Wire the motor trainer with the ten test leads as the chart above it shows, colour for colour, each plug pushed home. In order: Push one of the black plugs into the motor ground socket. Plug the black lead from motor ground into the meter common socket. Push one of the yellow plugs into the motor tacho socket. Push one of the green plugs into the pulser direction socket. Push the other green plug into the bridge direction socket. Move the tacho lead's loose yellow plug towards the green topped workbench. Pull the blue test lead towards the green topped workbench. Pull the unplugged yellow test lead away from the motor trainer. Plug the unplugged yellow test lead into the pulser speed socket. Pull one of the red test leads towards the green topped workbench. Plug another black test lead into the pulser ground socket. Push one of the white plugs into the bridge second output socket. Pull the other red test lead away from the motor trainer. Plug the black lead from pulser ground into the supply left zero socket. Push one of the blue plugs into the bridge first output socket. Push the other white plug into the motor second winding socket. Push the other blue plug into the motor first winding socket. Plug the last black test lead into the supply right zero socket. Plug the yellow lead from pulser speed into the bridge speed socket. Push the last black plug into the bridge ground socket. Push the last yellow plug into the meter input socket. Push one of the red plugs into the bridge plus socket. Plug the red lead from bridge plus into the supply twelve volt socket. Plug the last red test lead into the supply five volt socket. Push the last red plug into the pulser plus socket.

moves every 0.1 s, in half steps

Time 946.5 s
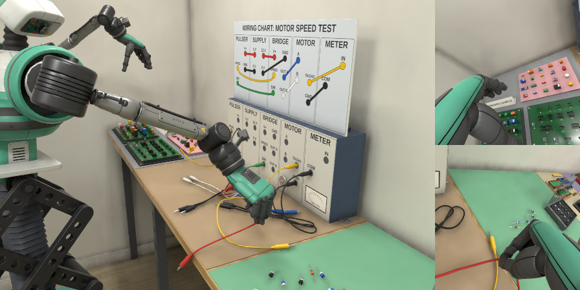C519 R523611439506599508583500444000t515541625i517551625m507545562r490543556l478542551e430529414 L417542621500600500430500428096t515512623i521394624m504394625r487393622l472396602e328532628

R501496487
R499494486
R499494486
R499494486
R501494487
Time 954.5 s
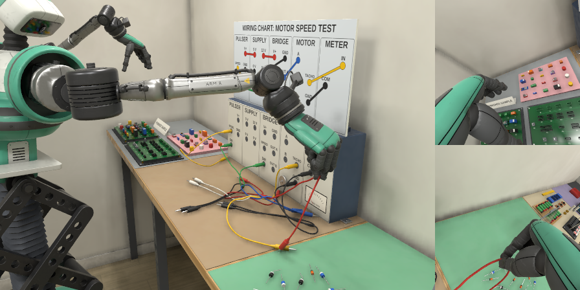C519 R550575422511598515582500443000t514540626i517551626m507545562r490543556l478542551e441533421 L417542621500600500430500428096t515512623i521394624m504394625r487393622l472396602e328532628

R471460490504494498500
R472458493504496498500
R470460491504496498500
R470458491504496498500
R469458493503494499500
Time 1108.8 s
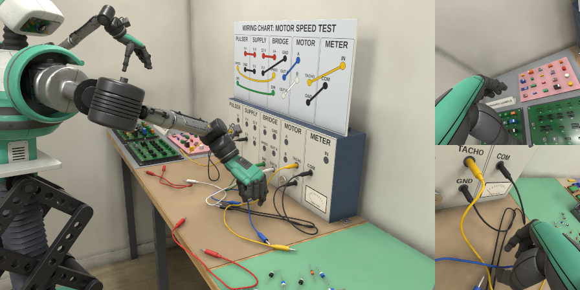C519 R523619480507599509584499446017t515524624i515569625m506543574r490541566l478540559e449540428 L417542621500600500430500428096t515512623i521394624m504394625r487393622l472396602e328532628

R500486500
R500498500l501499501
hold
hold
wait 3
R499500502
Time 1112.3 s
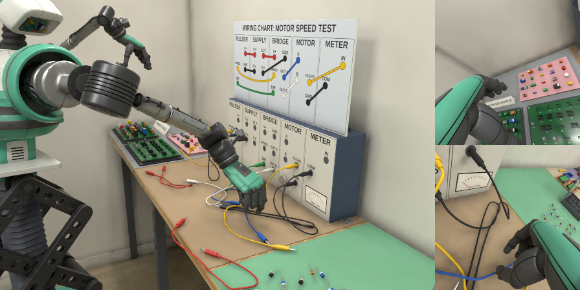C519 R522619469508599508578499437011t515528624i515565625m506543574r490540566l479539560e447531427 L417543620500600500430500428096t515512623i521394624m504394625r487393622l472396602e328533628

R465488598499538502500t501508498i501492498m500500498r500500499l500500499
R454504605501546503500t500501500i500498500m500501500r500501500l500501500e572468601
R451512599502552504500t500507498i501493498m500500499r500500499l500500499
R451516582501556505500t499498501i499503501m500500501r500500501l500500501
R454516561501558505500
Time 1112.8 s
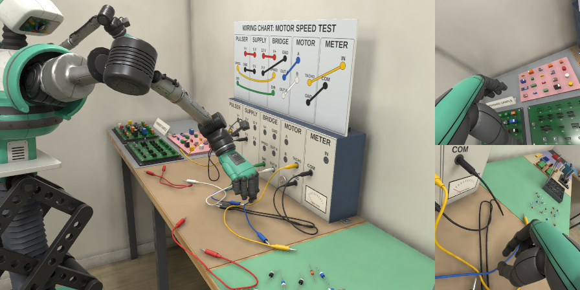C519 R518616480511599506558498419002t515534623i516559624m506544573r490540566l479539559e456523440 L417542621500600500430500428096t515512623i521394624m504394625r487393622l472396602e328533628

R464508537501552503500
R476500516502544501500
R483494506502538501500t500499500
R483496506500538500500
R485498510500538500500
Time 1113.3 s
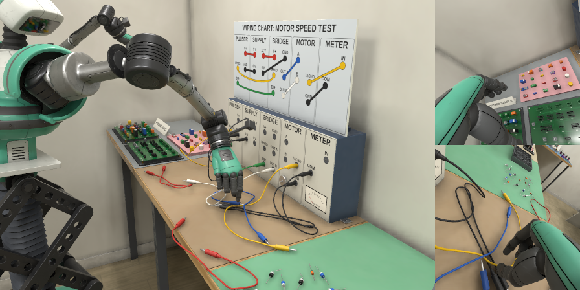C519 R511617486511599503525500403007t515531624i515562625m506544574r490540567l479539560e462522452 L417542621500600500430500428096t515512623i521394624m504394625r487393622l472396602e328533628

R486498512500540500500
R487498513500540500500
R487498513499538502500
R487500513499538502500
R488502516502538501500e508488545
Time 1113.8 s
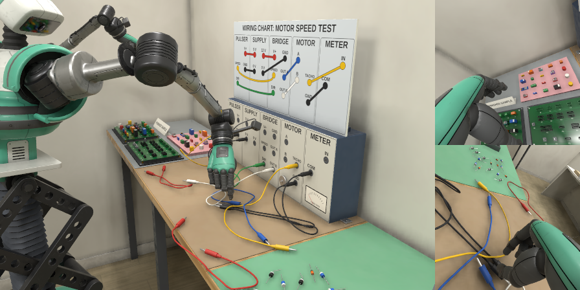C519 R508617490511599498487500401007t515531624i515562625m506544574r490540567l479539560e465522460 L417542621500600500430500428096t515512623i521394624m504394625r487393622l472396602e328533628

R489504519501538503500e504456586
R494500518500540500500e499442616
R499498518498540499500e492456607
R498498520500538500500e493482586
R497502521500532500500e493496566
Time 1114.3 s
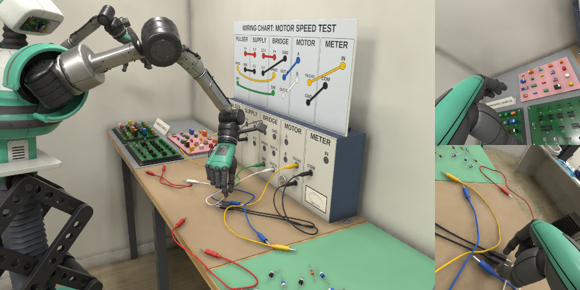C519 R506617494511599495457500410007t515531624i515562625m506544574r490540567l479539560e464512483 L417542621500600500430500428096t515512623i521394624m504394625r487393622l472396602e328533628

R498502520500524500500e495502548
Re497502524
R498500503
hold
hold
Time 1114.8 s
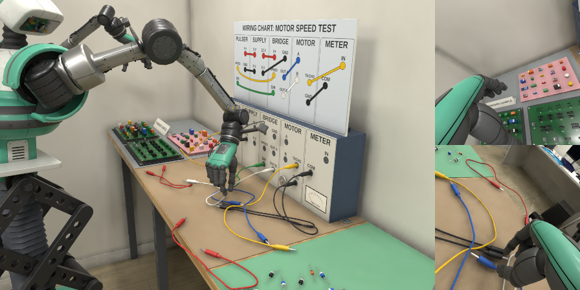C519 R506618497510599494445500416007t515531624i515562625m506544574r490540567l479539560e463513490 L417542621500600500430500428096t515512623i521394624m504394625r487393622l472396602e328533628

R511512502501496498500e507516497
R522526506501492498500e511532493 Le497494501
R519536504502492501500e514542488
R511534502502494501500e511534486
R503528499
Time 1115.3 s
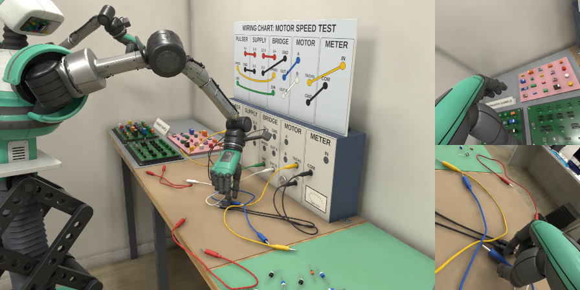C519 R509625498510599495450501414007t515531624i515562625m506544574r490540567l479539560e466520488 L418542621500600500430500428096t515512623i521394624m504394625r487393622l472396602e328532628

R500520500
R500510500
hold
R500502500
hold
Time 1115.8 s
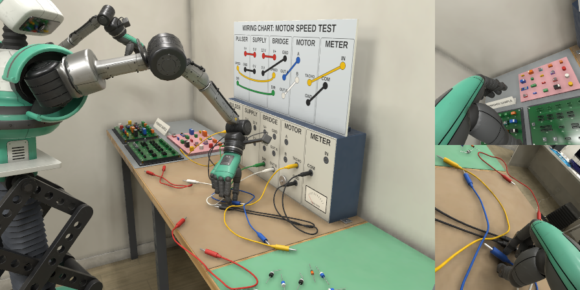C519 R509626498510599495450501414007t515531624i515562625m506544574r490540567l479539560e466522488 L417542621500600500430500428096t515512623i521394624m504394625r487393622l472396602e328532628

hold
Rt500505500i500495500
hold
Rt500505500
R502502501501500498500t500505500i501493500
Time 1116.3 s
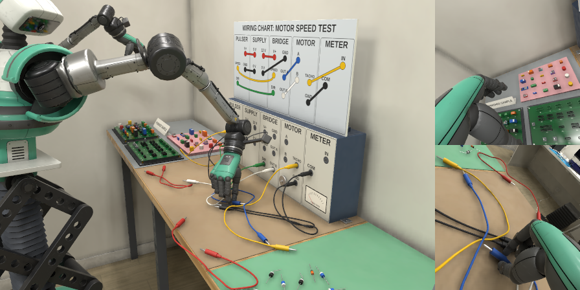C519 R509626498510599495450501414002t515535625i515560626m506544574r490540567l479539560e466522488 L417542620500600500430500428096t515512623i521394624m504394625r487393622l472396602e328532628

Rt500505500i501493500
R502504501t500502499i501495498r500500499
Rt501505498i502491496m500500499r500500498l500500498
Rt501507497i502489495m500500497r500500497l501500497
Rr500500497
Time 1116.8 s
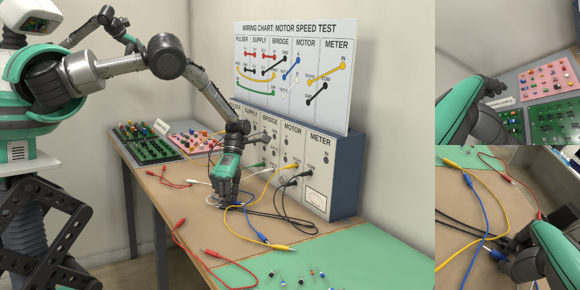C519 R509626498511599495450501414000t515536624i516558626m506544572r490540564l479539558e466522488 L417542621500600500430500428096t515512623i521394624m504394625r487393622l472396602e328532628

Rt501509497i501490497m500500497r500500497l501501497
Rm500500497r500500497
Rm500500497r500500497l500500498
Rt501508498m500500497r500500497l500500498
hold
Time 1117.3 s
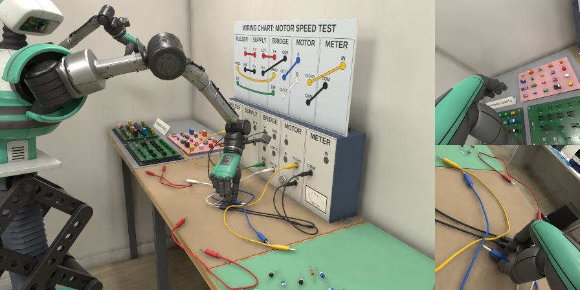C519 R509626498511599495450501414000t515537624i516558626m506544569r490540560l479540555e466522488 L417542621500600500430500428096t515512623i521394624m504394625r487393622l472396602e328532628

Rm500500497r500501497l500501498
hold
hold
Rt501510497i502489497m500500497r499501499l500501499
R502500501t501513496i502486496
Ri502486495m500501498r500501499l500501499
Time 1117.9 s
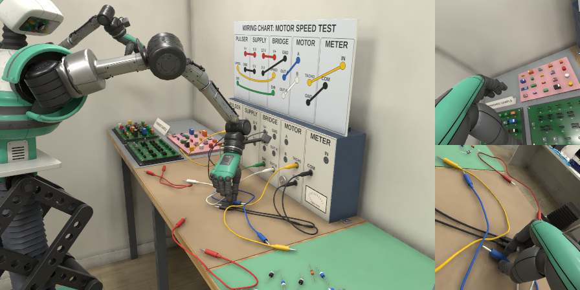C519 R509626498511599495450501414000t515537624i516558626m507544564r490542557l478541552e466522488 L417542621500600500430500428096t515512623i521394624m504394625r487393622l472396602e328532628

R500498500t502514496i503485495m500501499r500501499
R500496500l500500499
R500492500t502514495i502486495r500501499
R500486500
R497482498500498500500
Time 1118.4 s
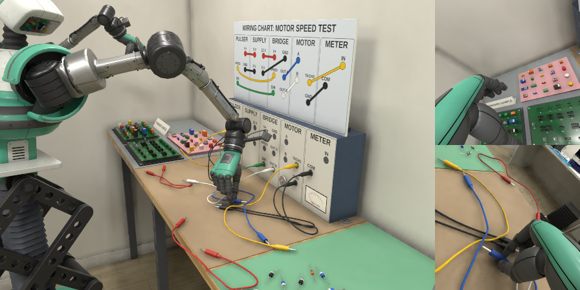C519 R509624498511599495450502413000t515537624i516558626m507545563r490543556l478542551e466521488 L417542621500600500430500428096t515512623i521394624m504394625r487393622l472396602e328532628

R485480491500490500500
R468482479499480502500
R456482472499470502500e482442475
R449482468500466500500e481442482
R449484468500464500500e476440486
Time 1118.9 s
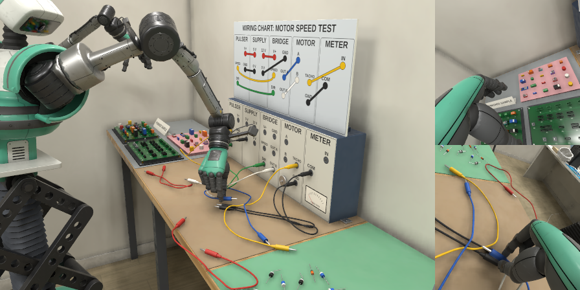C519 R501620493511599497467501406000t515537624i516558626m507545563r490543556l478542551e463509482 L417542621500600500430500428096t515512623i521394624m504394625r487393622l472396602e328532628

R451486469500464500500e476446490
R460480476500464500500e476452478
R475468487505464499500e477460456
R493456500508466498500e478468431
R507448509511468497500e479480415
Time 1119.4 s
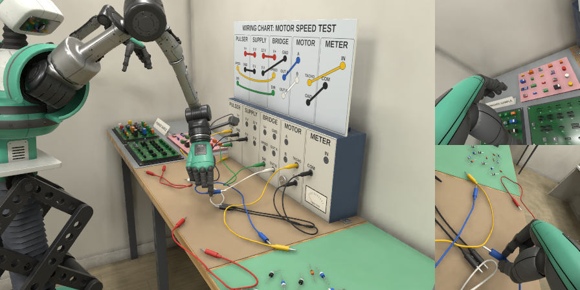C519 R494612488513599505501505400000t515537624i516558626m507545563r490543556l478542551e457498473 L417542621500600500430500428096t515512623i521394624m504394625r487393622l472396602e328532628

R521450519512472496500e484498414
R529458529514474497500e490514424
R539468537514478497500e495514453
R542476539513482498500
R545478541513484498500
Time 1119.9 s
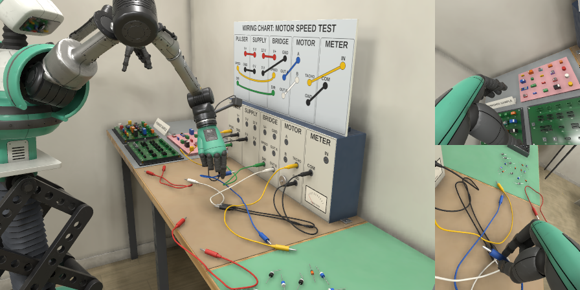C519 R501603496513597518520515403000t515537624i516558626m507545563r490543556l478542551e454499458 L417542620500600500430500428096t515512623i521394624m504394625r487393622l472396602e328532628

R544482540513484498500
R544482540514484497500
R544482540514484497500
R544488540513484498500
R545496541513486498500
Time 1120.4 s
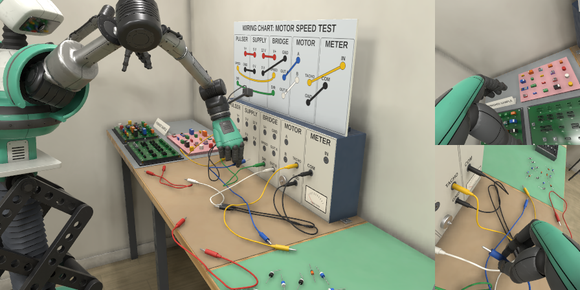C519 R513599508510594531535526410000t515537624i516558626m507545563r490543556l478542551e456502458 L417542621500600500430500428096t515512623i521394624m504394625r487393622l472396602e328532628

R548504540512488500500
R547508538512490500500
R542508535512490500500
R535508528510492499500
R520504517
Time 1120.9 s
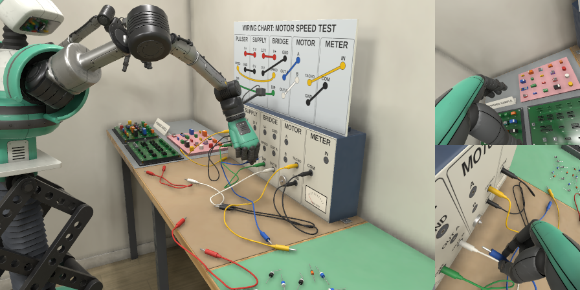C519 R524601517507591540542534416000t515537624i516558626m507545563r490543556l478542551e460507462 L418542621500600500430500428096t515512623i521394624m504394625r487393622l472396602e328532628

R508500507
hold
hold
hold
hold
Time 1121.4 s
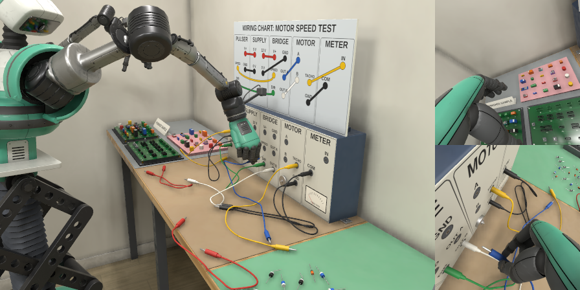C519 R524601518507591541542534416000t515537624i516558626m507545563r490543556l478542551e461508463 L417542621500600500430500428096t515512623i521394624m504394625r487393622l472396602e328532628

hold
hold
hold
hold
R514498511t503513495i502487495
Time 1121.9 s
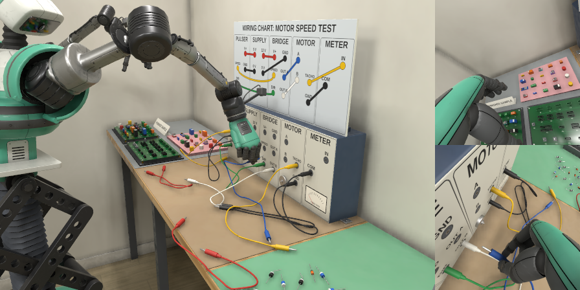C519 R524601518507591541542534416000t515537624i516558626m507545563r490543556l478542551e461508463 L417542621500600500430500428096t515512623i521394624m504394625r487393622l472396602e328532628

R529496522500498500500t503512496i502488496
R537494527
R535496523t502511496i502489496
R529498517
R520498510t501511497
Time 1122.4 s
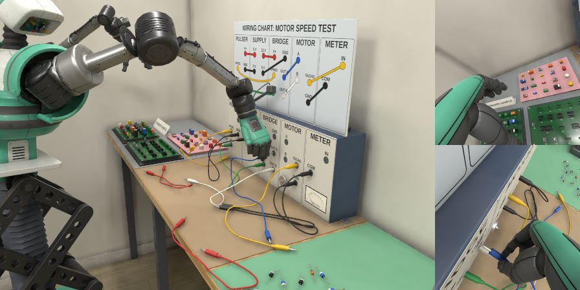C519 R532600524506591541543534417000t516536624i516557626m507545563r490543556l478542551e463511471 L418542621500600500430500428096t515512623i521394624m504394625r487393622l472396602e328532628

R511498504t501511497i501490497
hold
hold
hold
R497498498
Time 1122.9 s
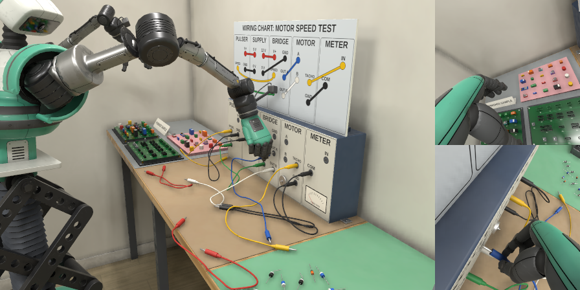C519 R533600524506591541543534416000t514537624i516558626m507545563r490543556l478542551e463511472 L417542621500600500430500428096t515512623i521394624m504394625r487393622l472396602e328532628

R490498497
R482498491
R477500488
R477500488
R479498492
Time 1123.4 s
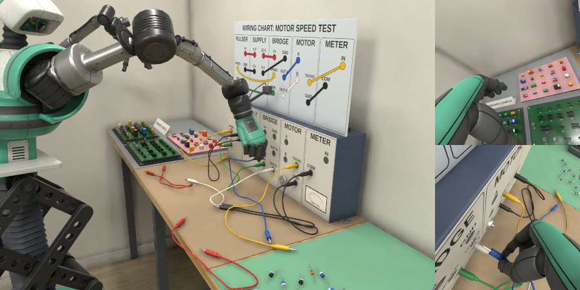C519 R529600522507591541543534417000t515537624i516558626m507545563r490543556l478542551e462509468 L417542621500600500430500428096t515512623i521394624m504394625r487393622l472396602e328532628

R487500495
hold
hold
hold
R510500506498498499500
R520502510
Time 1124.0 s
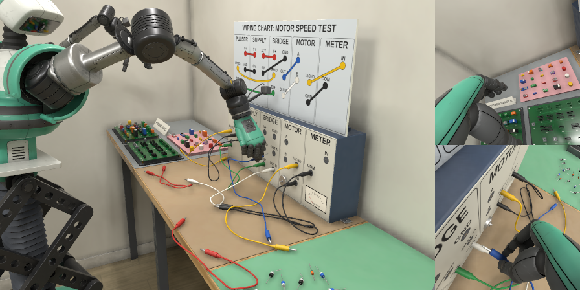C519 R528600521507591541543534416000t515537624i516558626m507545563r490543556l478542551e462509468 L417542621500600500430500428096t515512623i521394624m504394625r487393622l472396602e328532628

R523502512
R520502510
R515498509
R511498504
R508498502
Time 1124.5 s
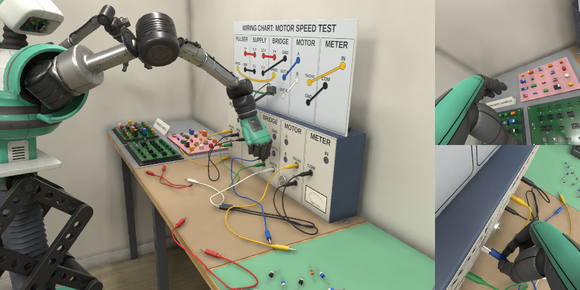C519 R533601524507591540544533417000t515537624i516558626m507545563r490543556l478542551e463511472 L417542621500600500430500428096t515512623i521394624m504394625r487393622l472396602e328532628

hold
hold
hold
hold
R503498499501500498500
R503500502502504497500
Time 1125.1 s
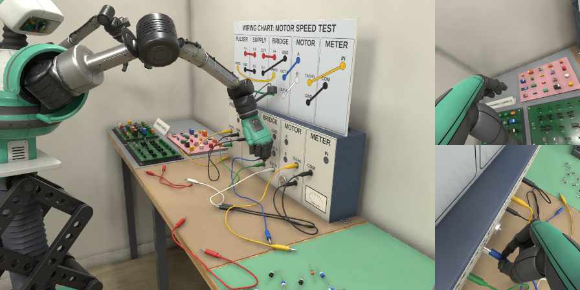C519 R534601524507591540544533417000t515537624i516558626m507545563r490543556l478542551e464511472 L417542621500600500430500428096t515512623i521394624m504394625r487393622l472396602e328532628

R501500503504506493500
R500502504505508491500
R499502502505508491500e496490502
hold
hold
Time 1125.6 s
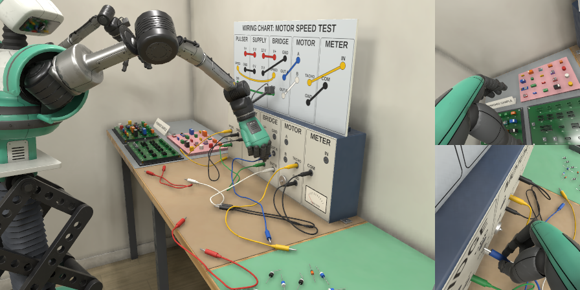C519 R534601525514589543541534416000t515537624i516558626m507545563r490543556l478542551e463510472 L417542621500600500430500428096t515512623i521394624m504394625r487393622l472396602e328532628

hold
R502500501t503508498i502490497
R503500502t502507498i501492497
R503500502501500498500t502505499i501493498m500499502r500500501l501500501
R505500503i501495498m500499503r500499502l501499502
R507500504t503504499m500499504r500499503l501499503
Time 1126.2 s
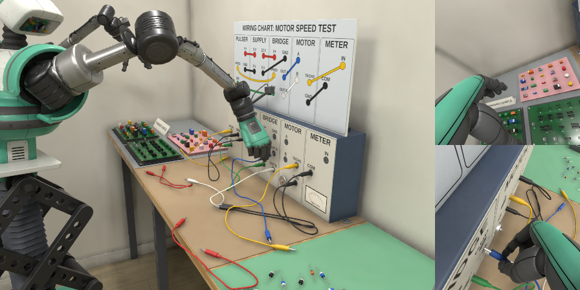C519 R534601525515589543541534416000t514536625i516558626m507544565r490542557l478541552e463510473 L417542620500600500430500428096t515512623i521394624m504394625r487393622l472396602e328532628

R509500505i501495499m500499503r500499503l500499503
Rt502503499i500496499m500500503r500499503l500499503
Rm500500503r500499503
hold
Rm500500502r500500502l501500501
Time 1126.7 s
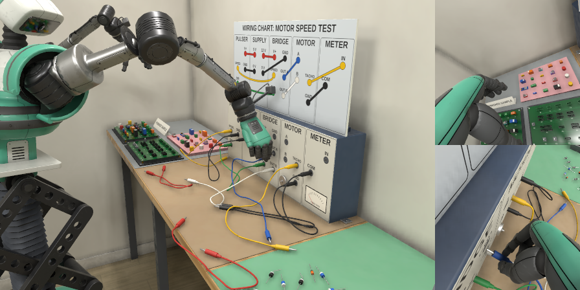C519 R535601525515589543541534416001t515536625i516559626m507544570r490541562l479540556e463510473 L417542620500600500430500428096t515512623i521394624m504394625r487393622l472396602e328532628

hold
Rl500500501
Rm500500501l500500501
hold
R503500502
Rr500500501
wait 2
R501502503
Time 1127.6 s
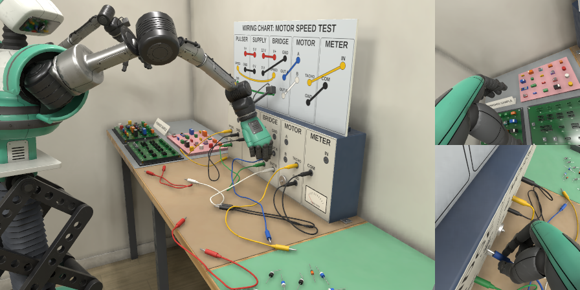C519 R535601525515589543541534416001t514536625i516559626m507544571r490541564l479540557e463511473 L417542621500600500430500428096t515512623i521394624m504394625r487393622l472396602e328532628

hold
hold
R503502502
hold
hold
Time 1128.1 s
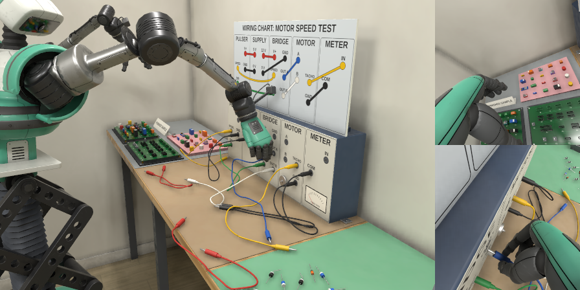C519 R535601526515589543541534416001t514536624i516559626m507544571r490541564l479540557e463511474 L417542620500600500430500428096t515512623i521394624m504394625r487393622l472396602e328532628

hold
hold
R501502503
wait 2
R503502502
hold
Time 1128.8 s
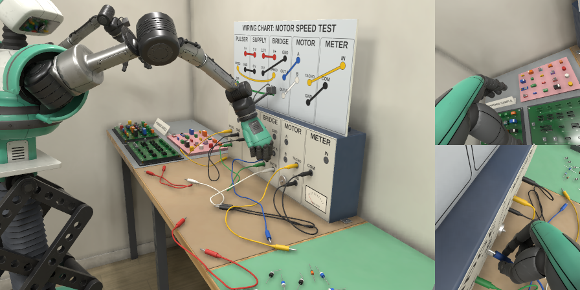C519 R536602526515589543541534416001t514536624i516559626m507544571r490541564l479540557e463511474 L417542620500600500430500428096t515512623i521394624m504394625r487393622l472396602e328532628

hold
hold
R500498500498502503500t502510497i501490497
R500494500498504508500t503519493i503481493m500500498r500500498l500500499
R503490499497504510500t504528488i505472487m500500497r500500497l500500498
R504490500497502510500t505529487i506471486
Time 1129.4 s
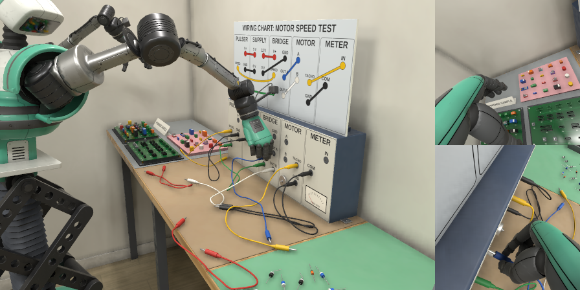C519 R536601526512590542538534414000t514537624i516558626m507544570r490541562l478540556e464512475 L417542621500600500430500428096t515512623i521394624m504394625r487393622l472396602e328532628

R504490500496502507500m500500497r500500497l501501498
R506492501497502505500m500500497l501501498
R510494503m500500497r499500497l501501498
R511496504m500500497l500500498
R511498504m500500497r500501497l500500498
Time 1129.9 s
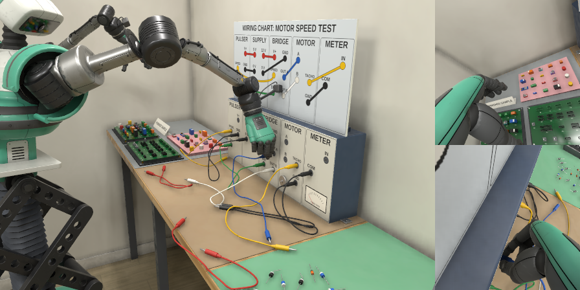C519 R536600525509592539535534413000t513538624i516558626m507544565r490541558l479541553e464513477 L417542620500600500430500428096t515512623i521394624m504394625r487393622l472396602e328532628

R512498507
R509500508
R508502507t509527488m500501499r499501499l500501499
hold
hold
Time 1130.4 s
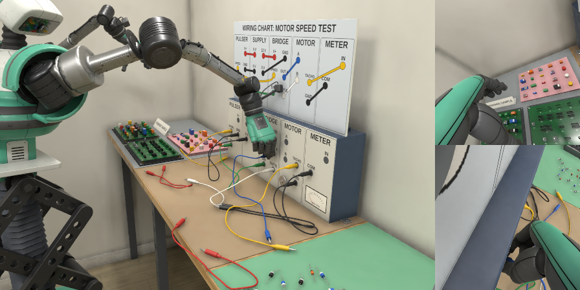C519 R537600526509592539536534413000t513538624i516558626m507545563r490542556l478542551e464513478 L417542620500600500430500428096t515512623i521394624m504394625r487393622l472396602e328532628

R505500503t509535482i508465480
R505498503t509536481i508463479r500501500
Rt509537480i508463478
R507498504
R509498505
R510500506
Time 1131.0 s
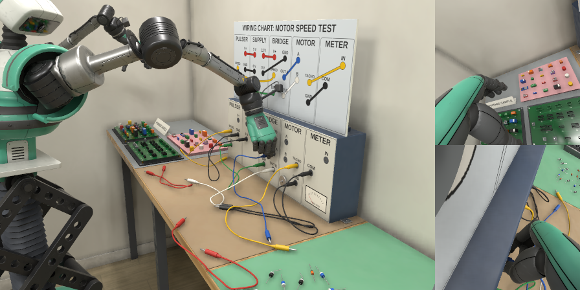C519 R537599526508592539535534413000t513538624i516558626m507545563r490543556l478542551e465513478 L417542620500600500430500428096t515512623i521394624m504394625r487393622l472396602e328532628

R509502505
R507502504
R504504505t511536480
hold
hold
R503504502t508528487i506470486
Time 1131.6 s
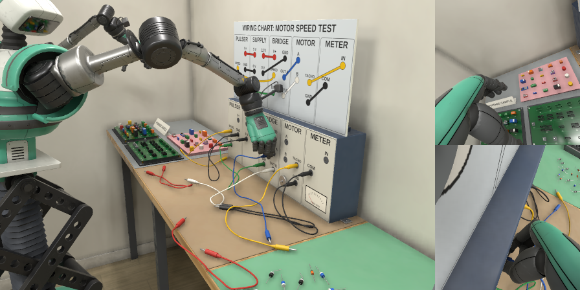C519 R537599526509592539536534413000t513538624i516558626m507545563r490543556l478542551e465513478 L417542620500600500430500428096t515512623i521394624m504394625r487393622l472396602e328532628

R502504501501498498500t503510497i502489497
R497504498501494498500t500499500i500501500
R489504496501490498500t500499500i500501500
R482504491501486498500t500498499i500501499
R480502490501486498500i499501499
